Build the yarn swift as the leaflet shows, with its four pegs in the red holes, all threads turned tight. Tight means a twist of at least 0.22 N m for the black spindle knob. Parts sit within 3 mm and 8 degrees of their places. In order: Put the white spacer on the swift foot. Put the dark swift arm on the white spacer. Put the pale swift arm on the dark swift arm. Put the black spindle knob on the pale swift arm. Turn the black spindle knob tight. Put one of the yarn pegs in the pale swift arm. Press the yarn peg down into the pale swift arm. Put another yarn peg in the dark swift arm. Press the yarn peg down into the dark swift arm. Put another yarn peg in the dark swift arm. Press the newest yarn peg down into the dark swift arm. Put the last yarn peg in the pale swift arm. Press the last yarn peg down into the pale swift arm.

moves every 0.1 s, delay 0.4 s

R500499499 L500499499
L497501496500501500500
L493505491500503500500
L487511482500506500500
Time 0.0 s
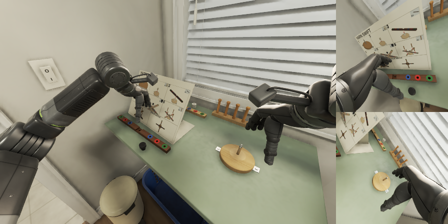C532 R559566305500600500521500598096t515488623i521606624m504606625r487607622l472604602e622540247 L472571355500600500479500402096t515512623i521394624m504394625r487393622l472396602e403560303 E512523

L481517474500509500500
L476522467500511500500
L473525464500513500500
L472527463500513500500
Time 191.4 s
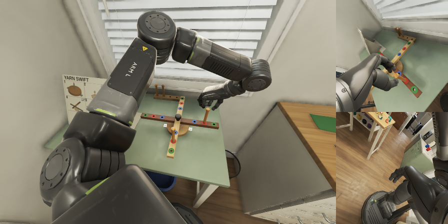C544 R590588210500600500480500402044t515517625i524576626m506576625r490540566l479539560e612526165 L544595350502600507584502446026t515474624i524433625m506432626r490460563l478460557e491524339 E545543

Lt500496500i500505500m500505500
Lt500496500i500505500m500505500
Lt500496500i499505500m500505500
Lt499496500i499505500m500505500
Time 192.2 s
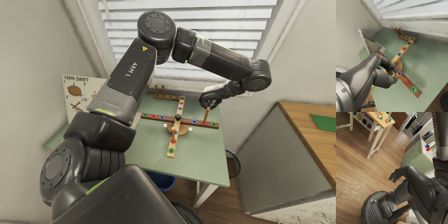C544 R590588210500600500480500402044t515517625i524576626m506576625r490540566l479539560e612526165 L544595350502600507584502446007t516465624i524443625m506443625r490460566l479461559e491524339 E545543

L499504500t501491497i499506498m500505498r500500499l500500499
L499507500t502480492i497510496m499510495r500500497l500499498
L499509500t501488496i498506498m499506497l501499497
L499511499t501488495i498506497r500500497
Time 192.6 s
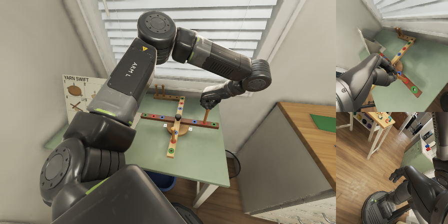C544 R590588210500600500480500402044t515517625i524576626m506576625r490540566l479539560e612526165 L544595350502600507584502446000t515460625i524449626m506449626r490460566l479461559e491524339 E545543

L499513500t503479490i497511495m499509495r500500497l501499498
Lt504472485i496514493m499512492l500500498
L499506500t506465480i495518491m500516490r500500497l500500498
L499502499l500500498
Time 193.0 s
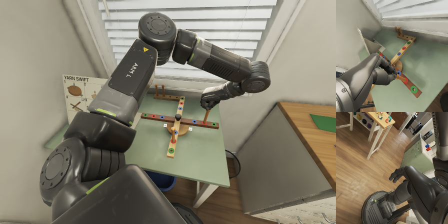C544 R590588210500600500480500402044t515517625i524576626m506576625r490540566l479539560e612526165 L544597350502600507584502446000t515457624i523450625m506452625r490460564l478461558e491525339 E545543

L499497500t505470481i493515492m499514491r500499497l500499498
L499493500t504476486i495513493m499511493l500499498
L499489500t503477487i495513494m499510494
L499486500t503476487i495514493m499511493r500499499l500499499
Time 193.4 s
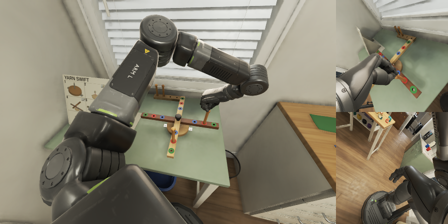C544 R590588210500600500480500402044t515517625i524576626m506576625r490540566l479539560e612526165 L544599350502600508584502446000t516452622i525452624m505453623r490460560l479460555e492526340 E545543

L499485500t503477487i496517492m499510493
L499490500t501482491i496513494m499507495r500499499l500499499
L499495500t501486493i496507497m499506497r500499498l500499498
Lt500491495i497505498m499503499r499499498
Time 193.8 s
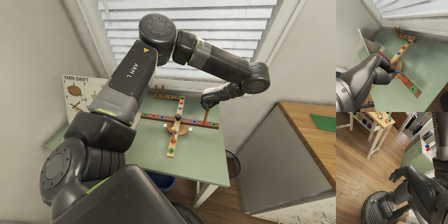C544 R590588210500600500480500402044t515517625i524576626m506576625r490540566l479539560e612526165 L544597349502600507584502446000t516452622i523448626m506454623r490459558l478459552e491525339 E545543

Lt499499498i498502499m499500500r499499498l500499498
Lt498505501i499499501m501497502r499499498
L497496502t498507501i500497501m500495502r500500499
L494491506t498516502i502489502m500485503r501502503l501502502
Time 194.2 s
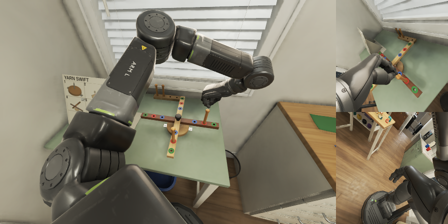C544 R590588210500600500480500402044t515517625i524576626m506576625r490540566l479539560e612526165 L544593350502600507584502446000t516451622i525451625m506454623r490458557l478458551e491524339 E545543

L486491517t498527502i502478502m499478503r500502506l501503508e484495503
L476497532t498527501i502478500m500478501r500502510l501503507e474499508
L467503544500500499500t500517500i500484499m501483500e466502511
L464505549i498492498l500500502
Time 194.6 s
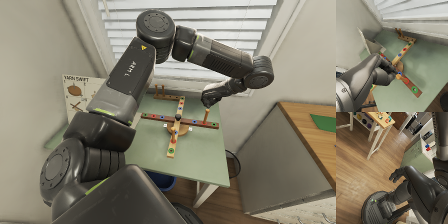C544 R590588210500600500480500402044t515517625i524576626m506576625r490540566l479539560e612526165 L544593350502600507584502446000t515454622i525449626m505452624r490457554l478457549e490524339 E545543

L462506550i497497499r500500502l500500502
L462506550t501500501r500500502
L463506550m501500499e470509507
L464506550t501499501i499501500m501501499l501500501e474508505
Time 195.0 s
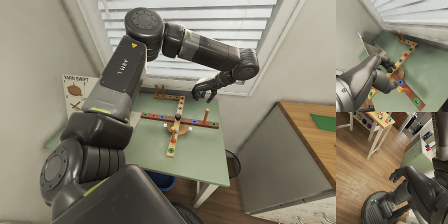C544 R590588210500600500480500402044t515517625i524576626m506576625r490540566l479539560e612526165 L536591361503600507584502446040t513482623i527426627m505428626r490460564l478460556e481523341 E545543

L465505550501500499500e475514506
L464505549e476519507
L464506549l500501501e478523507
L463505550e482520505
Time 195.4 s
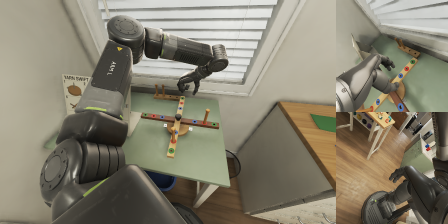C544 R590588210500600500480500402044t515517625i524576626m506576625r490540566l479539560e612526165 L522594380503600507584501446045t514484624i524423626m506423626r490460566l478460558e469527345 E545543

L464506550e488519504
L464505550e493519504
L466509547501500499500
L469513542
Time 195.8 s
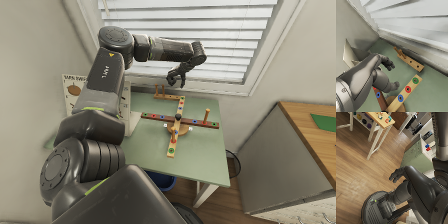C544 R590588210500600500480500402044t515517625i524576626m506576625r490540566l479539560e612526164 L509596400504600507584500446044t515483624i524424626m506424625r490460566l479461559e459533348 E545543

L477517531
L489518516
L498515505
L501509500
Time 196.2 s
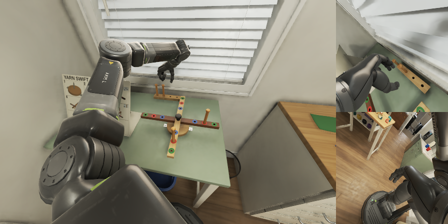C544 R590588210500600500480500402044t515517625i524576626m506576625r490540566l479539560e612526164 L496598418504600507584500446044t515483624i524424626m506424625r490460566l479461560e456541349 E545543

L501503499
hold
hold
hold
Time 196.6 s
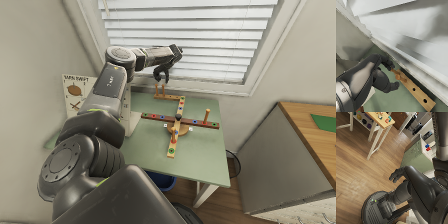C544 R590588210500600499480500402044t515517625i524576626m506576625r490540566l479539560e612526164 L488606428505600507584500445044t515483624i524424626m506424625r490460566l479461560e458546350 E545543

hold
hold
L501498498
hold
L501498498
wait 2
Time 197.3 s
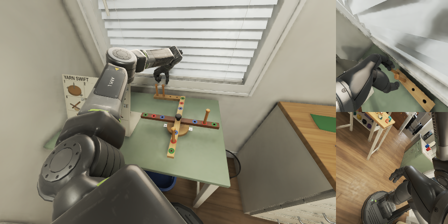C544 R590588210500600499480500402044t515517625i524576626m506576625r490540566l479539560e612526164 L489607429505600507584500446044t515483624i524424626m506424625r490460566l479461560e458546350 E545543

hold
L499510498t500495500i500506500m500505500
L499520498
L499521498t500495500i500506500m500505500
L500512499t500495500i500507500m500505500
L500504499t500496500i500506500m500505500
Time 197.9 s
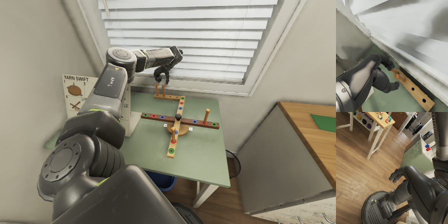C544 R590588210500600499480500402044t515517625i524576626m506576625r490540566l479539560e612526164 L489607428505600507584500446044t515483624i524424626m506424625r490460566l479461560e458546350 E545543

Lt500495500i500507500m500505500
Lt500495500i500507500m500505500
Lt500495500i500507500m500505500
Lt500495500i500506500m500505500
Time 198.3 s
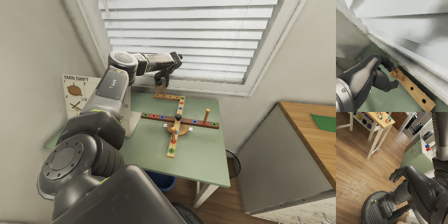C544 R590588210500600499480500402044t515517625i524576626m506576625r490540566l479539560e612526164 L489614428505600507584500446031t515477625i524432626m506430625r490460566l479461560e458549350 E545543

Lt500495500i500503499m500505500
Lt500499500m500505500
Lt501494498i499504498m500502498r500500499l500500499
L500497499t501488496i499507498m500504497r500500497l501500498
